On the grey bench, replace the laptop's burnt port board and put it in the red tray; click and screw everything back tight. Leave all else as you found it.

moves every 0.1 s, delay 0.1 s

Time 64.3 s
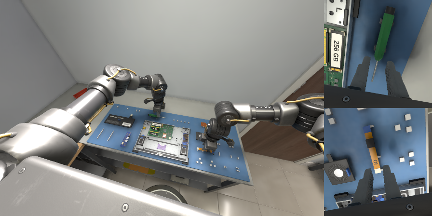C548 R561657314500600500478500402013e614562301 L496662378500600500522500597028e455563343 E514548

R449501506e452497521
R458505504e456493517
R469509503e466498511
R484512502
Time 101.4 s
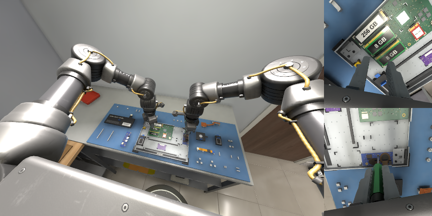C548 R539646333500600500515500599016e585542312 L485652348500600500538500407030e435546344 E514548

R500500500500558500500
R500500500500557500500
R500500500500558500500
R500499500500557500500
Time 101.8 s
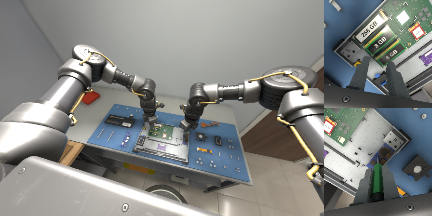C548 R539647334499600500583501555016e588548312 L485653348500600500538500407030e435546345 E514548

R500500500500558499500
R501500500500558499500e501504500 Le500501500
R500500500500558500500e500499500
R500499500500557500500e501501500
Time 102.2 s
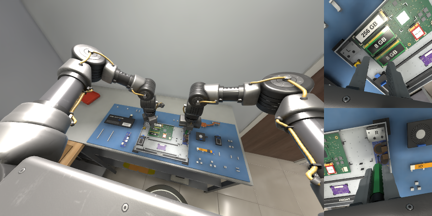C548 R539647334500600500597500475016e589552311 L485652348500600500538500407030e435546344 E514548

R500500499500557500500e500499500
R501501499500557500500
R500499500500557500500e500498501
R500500499499558500500e499499501
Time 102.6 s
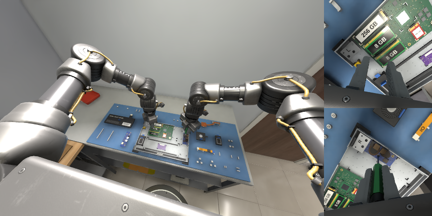C548 R539646333500600500547500412016e590552311 L485651348500600500538500407030e435546344 E514548

R500499500500558500500e499496501
R500500499500557500500e501501500
R500500500500554500500e501501499
R500502500500535500500e499499501
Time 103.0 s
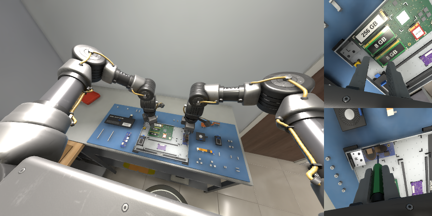C548 R539647333500600500467500406016e589552311 L485652348500600500538500407030e435546345 E514548

R500502500
R500502499500502500500
R500503499
R500502500
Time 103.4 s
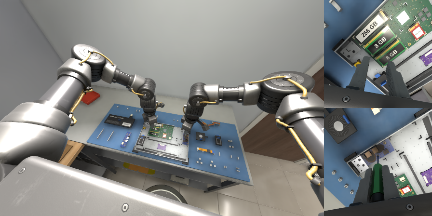C548 R539648333500600500448500415016e589552311 L485652348500600500538500407030e435546344 E514548

hold
hold
R500502500500492500500e498495501
R500502500500482500500
R500502500500466500500
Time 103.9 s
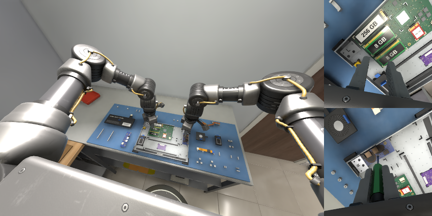C548 R539648334500600500451500413016e589551311 L485652348500600500538500407030e435546345 E514548

R500502500500451500500
R500502500500443500500
R500502500500441500500e492487501
R500502500500442500500
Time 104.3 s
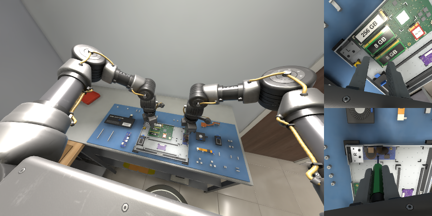C548 R539648334500600500511500401016e587548312 L485652348500600500538500407030e435546345 E514548

R500503500500442500500
R500502500500442500500e491486500
R500502500500442500500
R500502500500441500500
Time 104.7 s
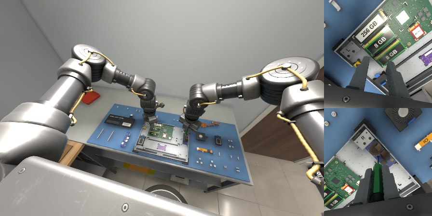C548 R539648334500600500581500441016e584541312 L485652348500600500538500407030e435546345 E514548

R499502500500442500500e494497501
R499502500500441500500
R500502500500441501500e501500500
R500502500500441501500e503504500
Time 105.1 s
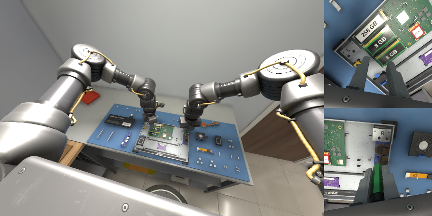C548 R539648334500600500598500520016e581538312 L485652348500600500538500407030e435546345 E514548

R500502500500442501500
R500502500500441500500e501500500
R499502499501441500500e502502500
R499502499500442500500e503503500
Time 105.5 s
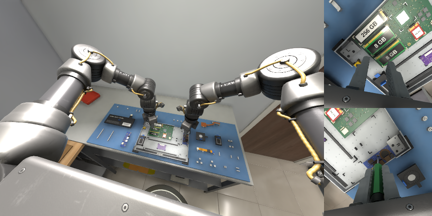C548 R539648334500600500551500586016e581538312 L485652348500600500538500407030e435546345 E514548

R500502500499442501500
R500503500499442501500e502501500
R500503499500442501500
R500502499500442500500
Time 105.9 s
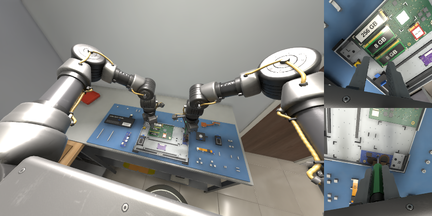C548 R539648334500600500462500592016e581537312 L485652348500600500538500407030e435546345 E514548

R500502499500445500500
R500502500500464500500
R500502500500485500500
hold
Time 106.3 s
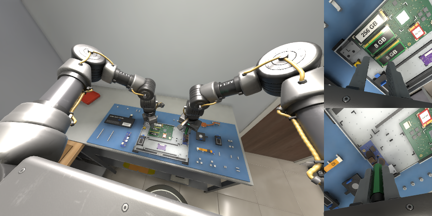C548 R539648334500600500416500554016e578534312 L485652348500600500538500407030e435546345 E514548

hold
R500499500500508500500
R499496500500517500500
R499496500500531500500
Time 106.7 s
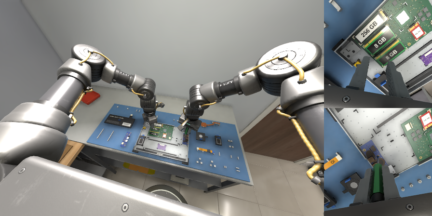C548 R539648333500600500417500555016e578534312 L485652348500600500538500407030e435546345 E514548

R500498500500542500500
R500499500500548500500
R500500500500549500500
R500500500500550500500
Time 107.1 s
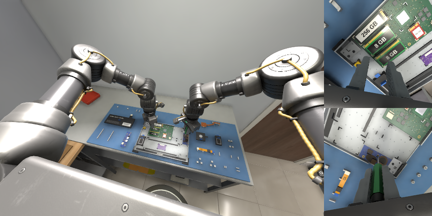C548 R539647333500600500458500591016e581537312 L485652348500600500538500407030e435546345 E514548

R500500500500549500500
R500500500500549500500
R500500500500546500500
R500501500500530500500
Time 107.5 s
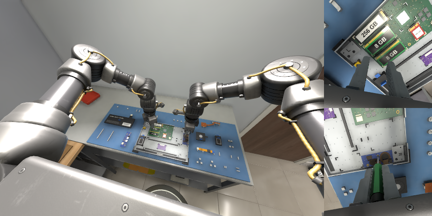C548 R539647334500600500527500596016e585543312 L485652348500600500538500407030e435546344 E514548

R500502499500512500500
R500503500
R500503500
hold
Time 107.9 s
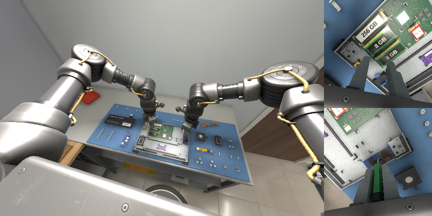C548 R539647334500600500552500585016e586545312 L485652348500600500538500407030e435546344 E514548

hold
R500502500500492500500
R500502500500482500500
R500502500500469500500
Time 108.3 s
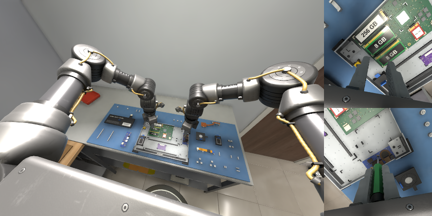C548 R539648334500600500549500587016e586545312 L485652348500600500538500407030e435546345 E514548

R500502500500457500500
R500502500500451500500e493486500
R500503499500450500500
R500503500500449500500
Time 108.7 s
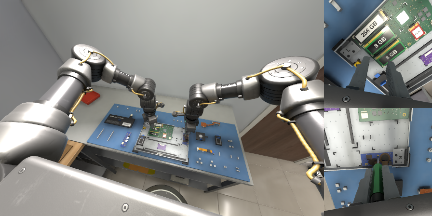C548 R539648334500600500496500600016e583542312 L485652348500600500538500407030e435546345 E514548

R500503500500449500500
R500503500500450500500
R500502500500453500500
R500502500500469500500
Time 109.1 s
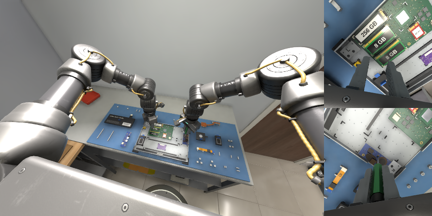C548 R539648334500600500426500567016e579536312 L485652348500600500538500407030e435546345 E514548

hold
hold
hold
R500499500500504500500
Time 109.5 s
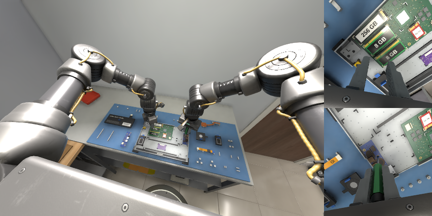C548 R539647334500600500415500552016e578535312 L485652348500600500538500407030e435546345 E514548

R500495500500510500500
R500494500500518500500
R500495500500527500500
R500496500500539500500
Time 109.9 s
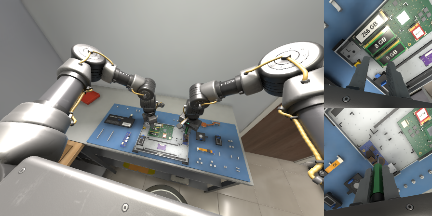C548 R539646333500600500423500564016e580535311 L485652348500600500538500407030e435546344 E514548

R500497501500549501500e507506500
R501498503500554501500
R501498505500555500500
R501499505500556500500
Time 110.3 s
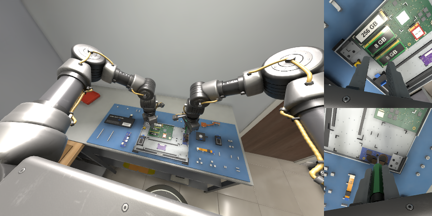C548 R539645334500600500487500599016e584539311 L485652348500600500538500407030e435546344 E514548

R501499505500557500500
R502499506500557500500
R501500505500556500500
R501500506500556500500
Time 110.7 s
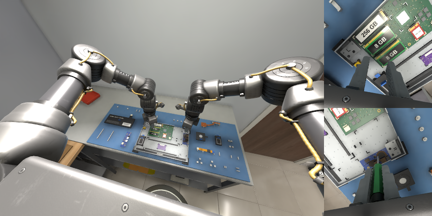C548 R539644336499600500556500583016e586543312 L485652348500600500538500407030e435546344 E514548

R501499506500556500500
R501499505499556500500
R501500505499557500500e501510500 Le500499500
R502500505500557499500e499503501
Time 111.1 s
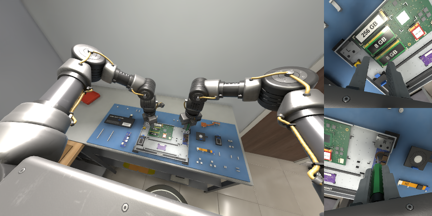C548 R540644339499600500599501517016e588549311 L485652348500600500538500407030e435546344 E514548

R502500506500556499500e498501501
R501500505500556500500e498500501 Le499500500
R501500505500557500500e499500501
R501500505500557500500
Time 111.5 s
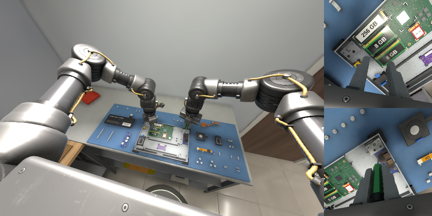C548 R541645341500600500580500440016e588551312 L485652348500600500538500407030e435546345 E514548

R501501505500556500500e498502500 Le499501500
R501500505500556500500
R501500505500556500500e497498501 Le499500500
R501502503500557500500e497497501 Le499500500
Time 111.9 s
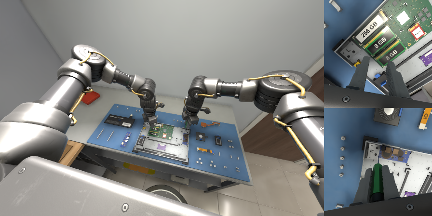C548 R541645343500600500511500401016e587552312 L485652348500600500538500407030e435546344 E514548

R501502503500555500500
R501504501499551500500e500507501
R501503501500544500500e499500501
R500502500500531500500
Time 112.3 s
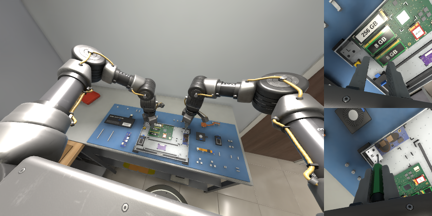C548 R541646345500600500431500427016e586552312 L485652348500600500538500407030e435546344 E514548

R499501499500519500500
R500501499500509500500
hold
hold
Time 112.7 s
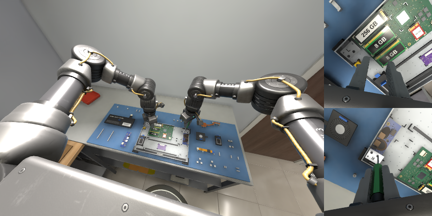C548 R541647345500600500416500446016e587553312 L485652348500600500538500407030e435546345 E514548

R500500500500500500500
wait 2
R499501500
R500503500
R500504500
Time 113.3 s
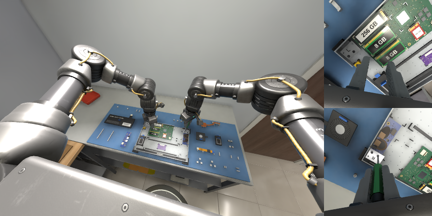C548 R541647345500600500416500446016e586554312 L485652348500600500538500407030e435546345 E514548

R500503500
R500502500
hold
hold
R500502500500492500500e498496501
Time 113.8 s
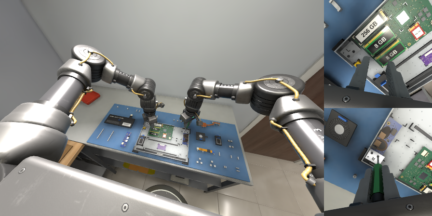C548 R541648345500600500416500446016e586554312 L485652348500600500538500407030e435546345 E514548

R500502500500482500500
R500502500500466500500
R500502500500453500500
R500503500500445500500e493487501
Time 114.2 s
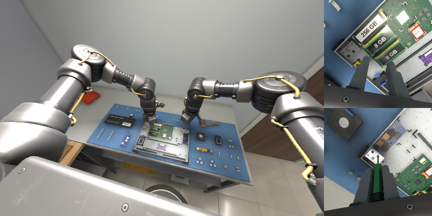C548 R541648345500600500432500427016e585552312 L485652348500600500538500407030e435546345 E514548

R500503500500443500500
R500503500500443500500
R500503500500443500500
R500503500500443500500e491485500
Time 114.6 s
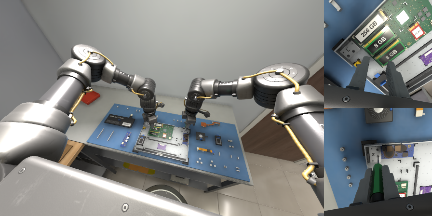C548 R541648345500600500504500400016e583546313 L485652348500600500538500407030e435546345 E514548

R500502500500443500500e494490500
R500502500500443500500
R500502500500444500500e500500500
R499503500501444500500e502502500
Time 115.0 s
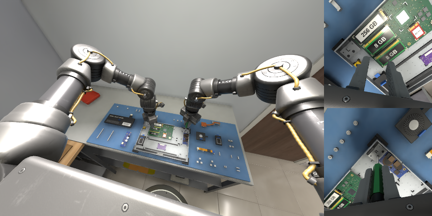C548 R541647345500600500575500434016e580541313 L485651348500600500538500407030e435546345 E514548

R500503500501443500500e502502500
R500502500500443500500e501501500
R499502500500444500500e502502500
R499502500500444500500
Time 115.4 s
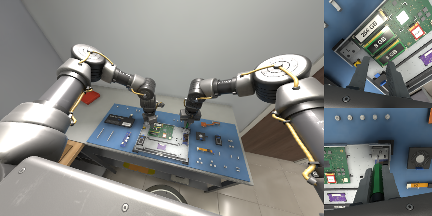C548 R541647345500600500600500509016e580542313 L485651348500600500538500407030e435546345 E514548

R499502500500443500500e501501500
R500502500500444500500
R500502500500444501500e502501500
R500503500500443501500e504504500
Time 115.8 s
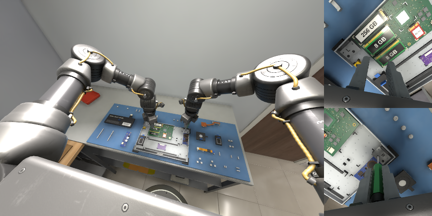C548 R541647345500600500563500577016e579541313 L485651348500600500538500407030e435546345 E514548

R499503500500443500500e502503500
R499502500500443500500e501501500
R500502500500443500500e501501500
R500502500500443500500e500499500
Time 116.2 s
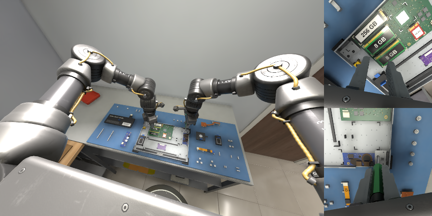C548 R541647345500600500487500599016e580541313 L485652348500600500538500407030e435546345 E514548

R500502500500447500500
R500502500500466500500
R500503500500486500500
hold
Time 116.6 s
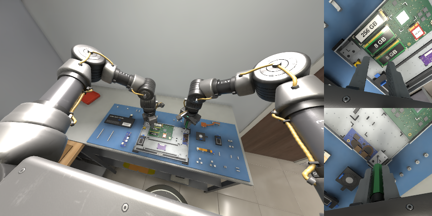C548 R541648345500600500428500569016e579540313 L485652348500600500538500407030e435546345 E514548

hold
R500499500500508500500
R499496500500518500500
R499496500500534500500
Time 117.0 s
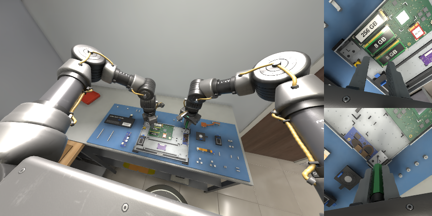C548 R541648345500600500429500570016e579540313 L485652348500600500538500407030e435546345 E514548

R500498500500548500500
R500499500500555500500
R500500500500557500500
R500500500500557500500
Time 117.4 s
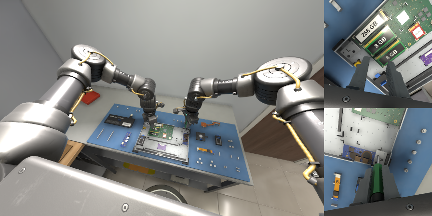C548 R541647345500600500483500599016e582544312 L485652348500600500538500407030e435546345 E514548

R500500500500558500500
R501500500500558500500
R500500500500557500500
R500500499500558500500e504510500
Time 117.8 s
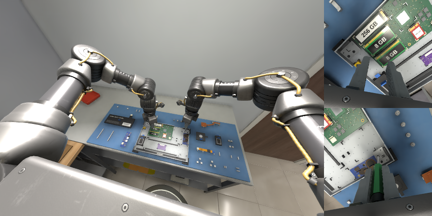C548 R541647345500600500561500579016e585550312 L485652348500600500538500407030e435546344 E514548

R500500500500558500500e501502501
R500500500500557500500
R500499500500557500500e500501501
R501500500500558499500e499499499
